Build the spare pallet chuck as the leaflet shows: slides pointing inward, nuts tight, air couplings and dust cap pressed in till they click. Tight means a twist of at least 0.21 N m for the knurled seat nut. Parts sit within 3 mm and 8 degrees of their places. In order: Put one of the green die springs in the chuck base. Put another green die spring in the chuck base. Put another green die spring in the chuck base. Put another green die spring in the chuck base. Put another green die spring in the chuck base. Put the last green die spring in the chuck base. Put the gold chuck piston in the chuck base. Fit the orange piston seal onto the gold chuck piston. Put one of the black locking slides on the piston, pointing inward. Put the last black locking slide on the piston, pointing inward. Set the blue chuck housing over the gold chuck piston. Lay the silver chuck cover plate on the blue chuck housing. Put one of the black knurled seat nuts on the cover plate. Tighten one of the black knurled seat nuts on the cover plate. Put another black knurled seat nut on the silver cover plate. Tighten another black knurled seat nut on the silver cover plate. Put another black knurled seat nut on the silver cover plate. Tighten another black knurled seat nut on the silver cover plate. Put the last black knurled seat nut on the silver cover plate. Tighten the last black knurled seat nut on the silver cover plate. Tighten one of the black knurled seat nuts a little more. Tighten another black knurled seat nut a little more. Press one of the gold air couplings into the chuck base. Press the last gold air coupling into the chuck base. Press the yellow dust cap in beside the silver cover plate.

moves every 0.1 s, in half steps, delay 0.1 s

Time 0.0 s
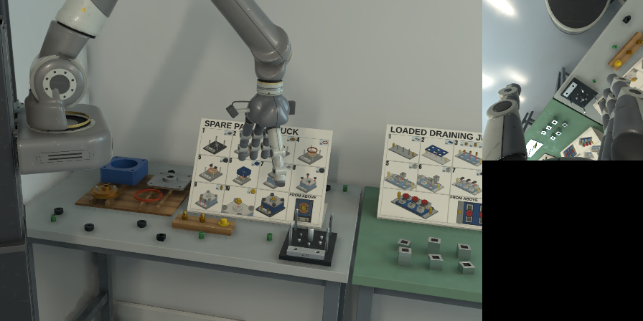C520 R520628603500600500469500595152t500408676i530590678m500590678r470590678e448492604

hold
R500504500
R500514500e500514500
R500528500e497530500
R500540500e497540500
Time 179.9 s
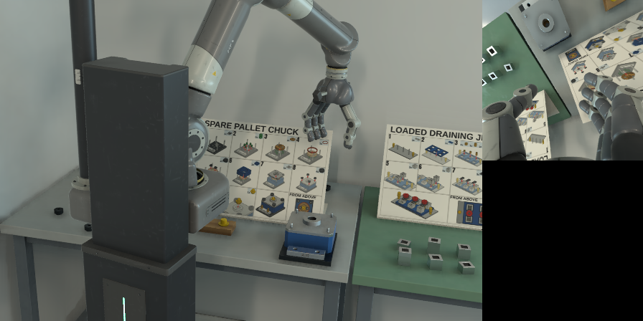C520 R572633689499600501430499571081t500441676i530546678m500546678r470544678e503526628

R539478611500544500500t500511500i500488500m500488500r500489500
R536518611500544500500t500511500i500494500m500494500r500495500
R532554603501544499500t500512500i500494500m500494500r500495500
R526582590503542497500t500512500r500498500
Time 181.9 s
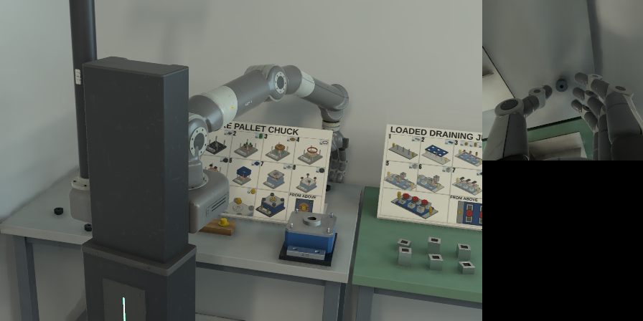C520 R581693753502600503553497585038t500468676i530530678m500529678r470529678e521596677

R501514499
R503526500
R503530500
R500526500
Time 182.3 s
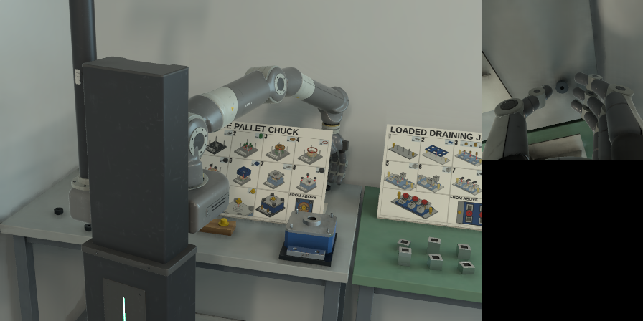C520 R581696753502600503553496585038t500468676i530530678m500529678r470529678e521598677

R500516500
hold
hold
Rt500504500i500497500m500497500r500496500
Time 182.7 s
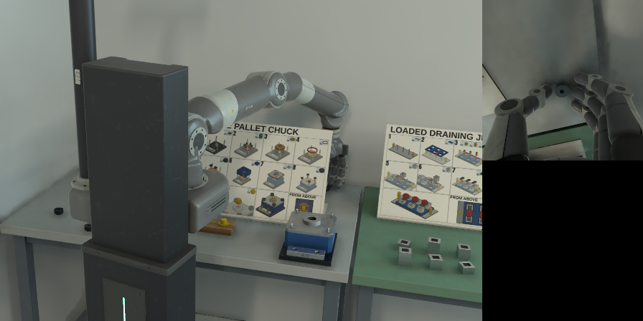C520 R581699753502600503553497585038t500468676i530530678m500529678r470529678e522601677

Rt500507500i500494500m500494500r500494500
Rt500503499i500499500m500499500r500499500
Rt500505499i500498500m500498500r500498500
Rt500505499i500498500m500498500r500498500
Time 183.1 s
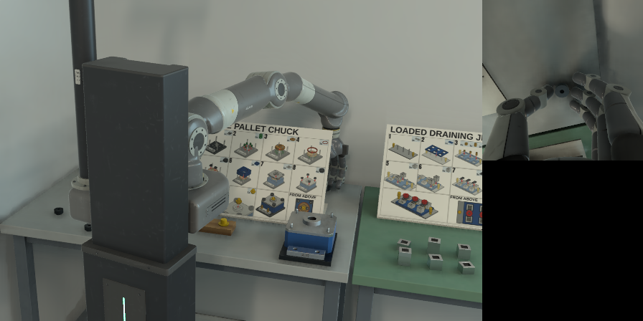C520 R581699753502600503553497585031t500472676i530526678m500526678r470526678e522601677

R500504500t500505499
hold
Rt500504500i500498500
R500500500t500503500m500498500r500499500
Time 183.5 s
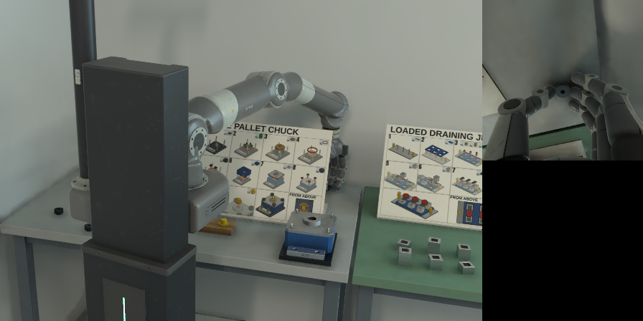C520 R581699753502600503553497585026t500475675i530524678m500524678r470523678e521600677

R500490500
R501476499501498499500t500503499m500497499r500498499
R509450486500490500500i500498500m500496499
R518430470500482500500r500498500
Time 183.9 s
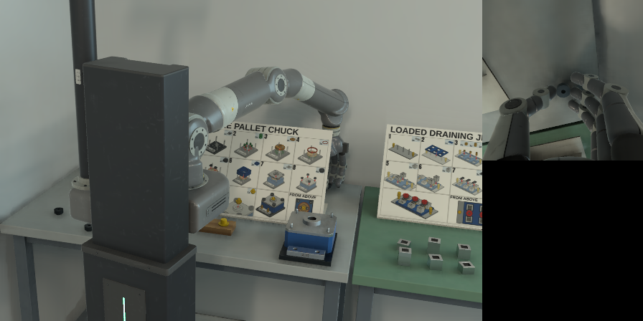C520 R582696752502600503551496586024t500477675i530523678m500524678r470522677e521598677

R531418450500470500500
R536410435497462500500
R537408428496458501500e510422461
R537410425496454501500t500503500e509428457
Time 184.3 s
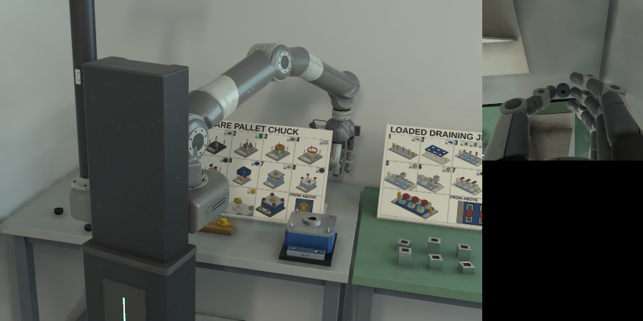C520 R587680742502600504533496594024t500477675i530521678m500524678r470521678e523580671

R538414417496450501500
R535420411496448501500m500496499
R531436401496442501500i500499500m500495499r500499500
R525454394497434503500t500503499
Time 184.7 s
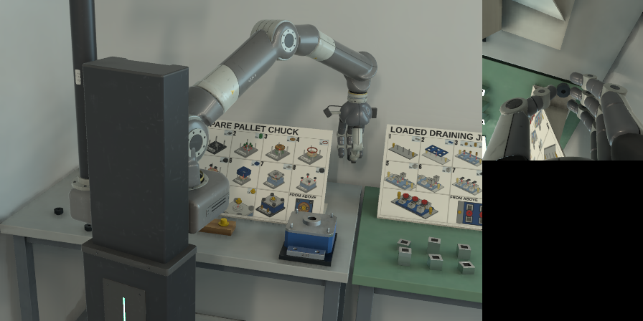C520 R596660722501600502491498600024t500477675i530521678m500524678r470521678e525563659

R510474386497426503500
R493492379497420500500t500504499r500499500
R464506387499416501500
R440516398497414503500
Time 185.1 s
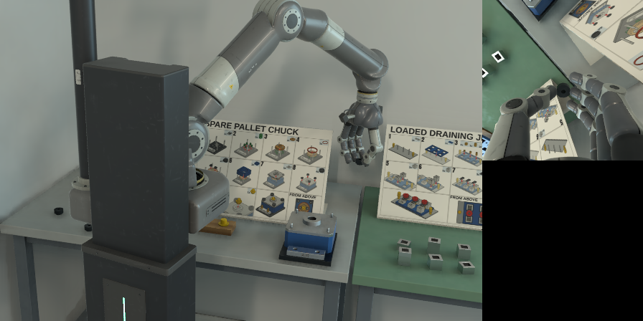C520 R596656697500600501438499579023t500477675i530520678m500524678r470520678e525548643

R420524413497416503500
R410530425497416503500
R402534435497418503500
R401538442498418504500
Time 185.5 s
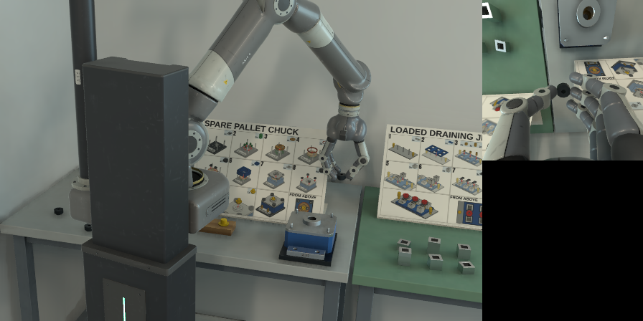C520 R578662678499600500403499525023t500478675i530520678m500524678r470519678e519535628

R400542447498420504500
R402544452500422503500
R414542459500434503500
R434536466500448503500e502496479
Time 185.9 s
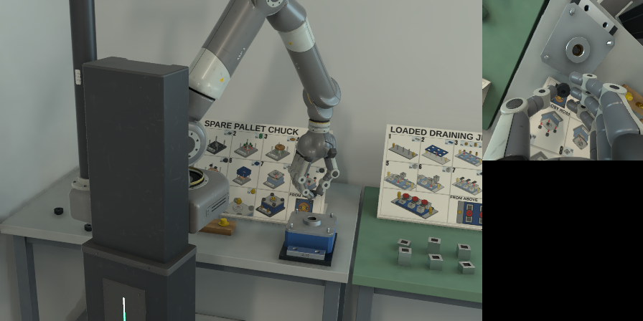C520 R556671667498600498406498465023t500478675i530520678m500524678r470519678e513528620

R456528478500464503500e512502481
R474518486500478503500e513504488
R487508495500490503500
hold
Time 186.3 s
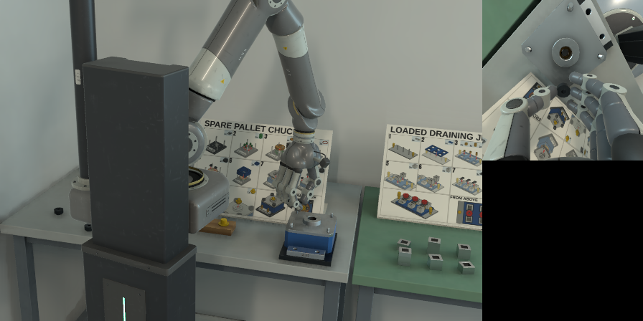C520 R547676663497600498418497443023t500478675i530520678m500524678r470519678e514528617

hold
hold
R503506503496500504500
R505512506493500507500e527518508
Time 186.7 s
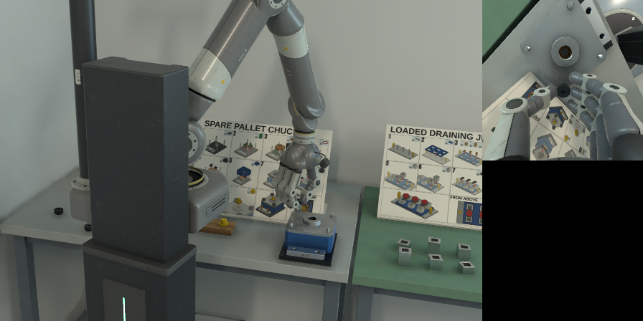C520 R547676663497600498418496443023t500478675i530520678m500524678r470519678e515528616

R505516506e527518503
R503516500499506501500e518512499
R500508497500532500500e507504502
R500502497500564500500e496496504
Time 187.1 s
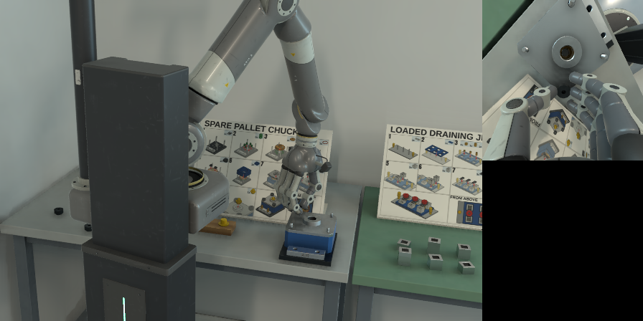C520 R548680664493600495415491447023t500478675i530520678m500524678r470519678e520532618

R500500497500590500500
R500500497500604500500
R499500496500608500500
R499500496499610499500
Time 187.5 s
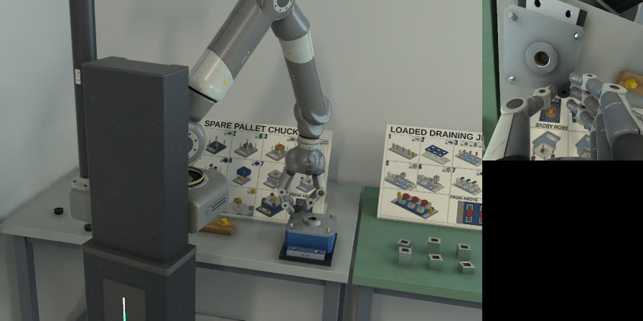C520 R548680664491600500401492514023t500478675i530520678m500524678r470519678e518531619

R497500497500610500500
R497500497500610500500i500499500m500494499r500499500
R497500497500610500500
R496500498500608500500
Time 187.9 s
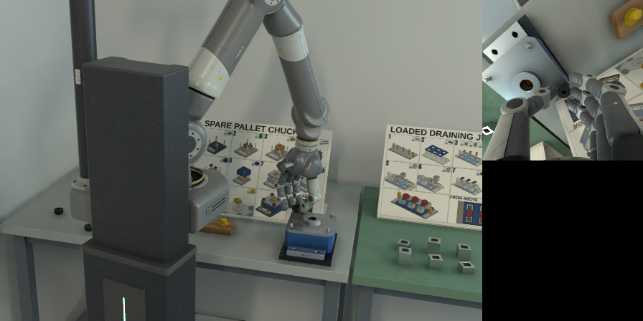C520 R547680663494600506437492577023t500478675i530520678m500524679r470519678e513528622

R496500498500608500500
R497500500500608500500
R496500501500608500500
R497500503500606500500
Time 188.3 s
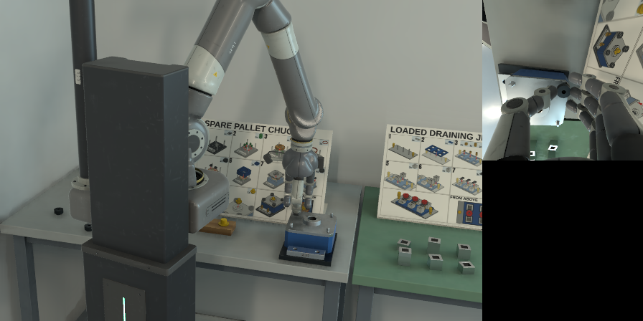C520 R547680663500600508515492599023t500478675i530519678m500524679r470518678e506526627

R497500503500604500500
R497500503499604499500
R497500503499606499500
R498500504500610500500
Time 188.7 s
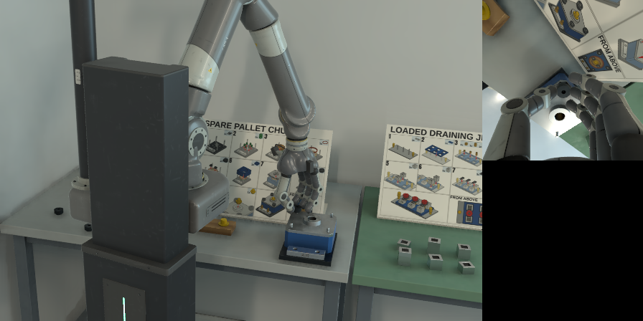C520 R546680663507600505587492549023t500478675i530519678m500524679r470518678e498526635

R500500503500610500500
R501500504500610500500e451522559
R501500504500610500500
R503500503499610499500
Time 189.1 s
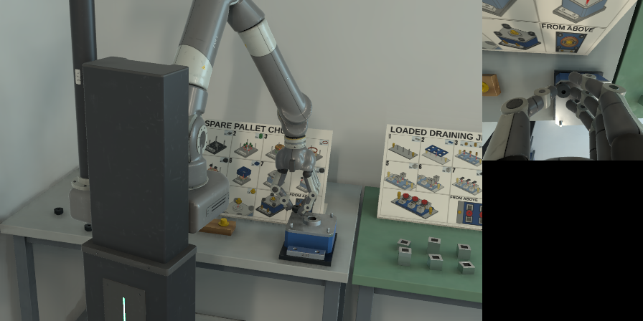C520 R546680664508600500597492477023t500478675i530519678m500524679r470518678e488530646

R503500503499608499500t500504499i500499500m500493498
R503500503500608500500
R504500502500608500500
R504500502500610500500
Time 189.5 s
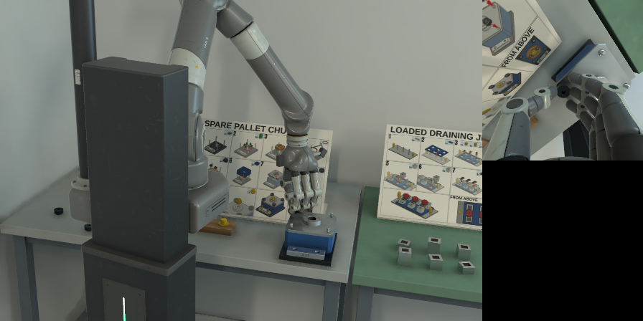C520 R547680664504600493538492408022t500478676i530519678m500524679r470518678e479537659

R503500500500610500500
R504500499500610500500
R504500499500608500500
R503500497500608500500
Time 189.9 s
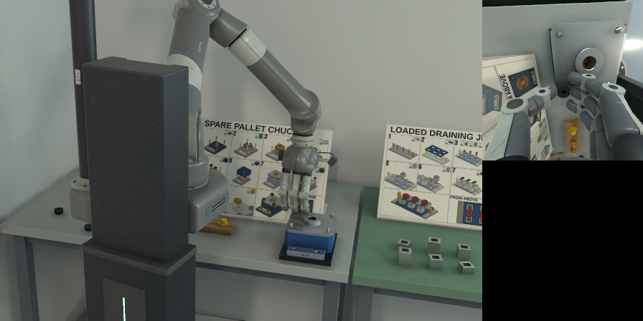C520 R547680664497600493456492410022t500478676i530518678m500524679r470518678e474547670

R503500497500610500500
R503500497500610500500
R502500496500598500500e486554535
R500500497500582500500
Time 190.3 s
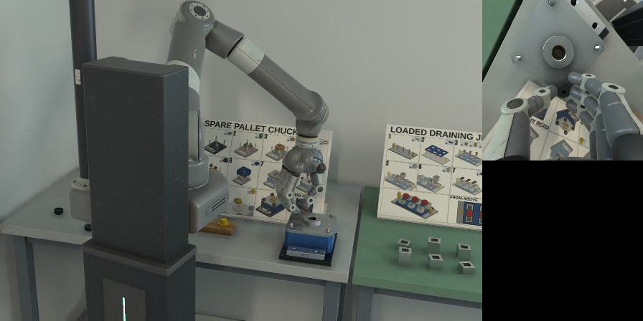C520 R548680664493600497404492472022t500478676i530518678m500524679r470518678e470557678

R501500499500550500500
R501500499500518500500
hold
hold
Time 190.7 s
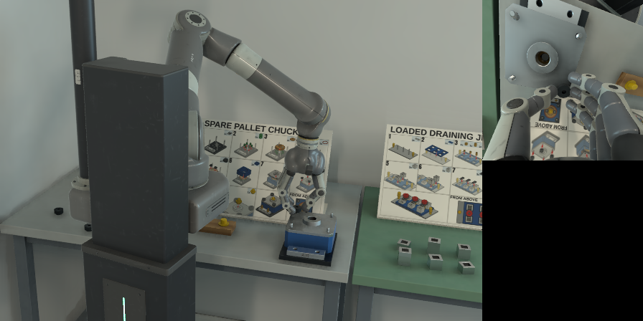C520 R548680664492600499400492503022t500478676i530518678m500524679r470518678e468564682

R500502500502496496500t500502500m500496499
R499502501503494492500t500501500m500499500
R499498501502494493500t500498500i500501500m500501500r500501500
R500496500500488497500t500497500i500503500m500503500r500503500
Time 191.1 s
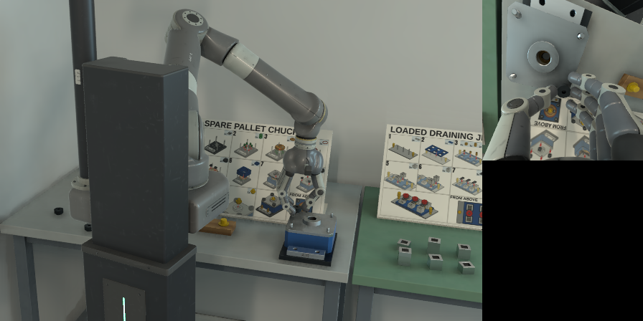C520 R548680664496600500400496500023t500478676i530518678m500525679r470518678e466563682

R500492500500460500500t500496500i500505500m500504500r500505500
R500488500500432500500t500494500i500507500m500505499r500507500
R500490503500408500500i500506500m500502499r500506500
R498498504500394500500t500496500m500500499r500505500
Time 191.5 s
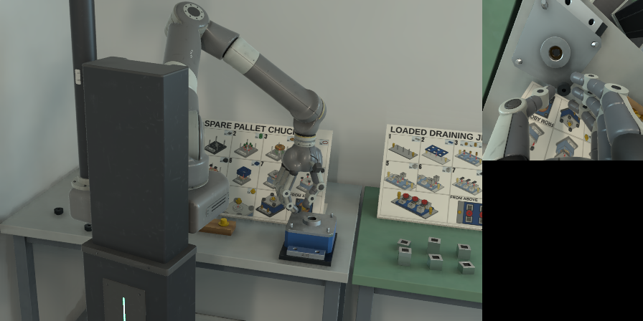C520 R548678664497600499407497463032t500474676i530524678m500529679r470524678e467558679

R499500501500388500500
R497498500499386499500i500501501m500499500
R496498501499388499500m500499500
R496500501500388500500
